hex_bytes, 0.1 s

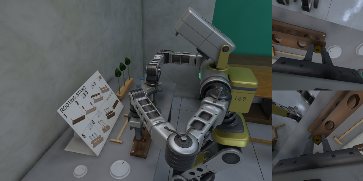R 67 603 860, 0 100 0, -80 0 -60, 26. L -12 603 601, 1 100 -1, -28 0 -96, 26. Base. Camera 722, -2 52 86, 100 4 0

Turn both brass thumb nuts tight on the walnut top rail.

8078018017FD803AA0FEE7FC7F58027FE800AA7FF0800800800
